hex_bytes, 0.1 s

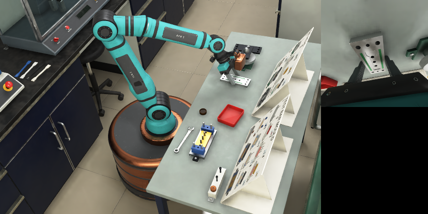R 223 1353 1557, 42 88 -23, 48 0 87, 56. Camera 1370, -9 69 72, 99 13 0

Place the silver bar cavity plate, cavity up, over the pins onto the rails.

7D27ED7BD80880580CA10
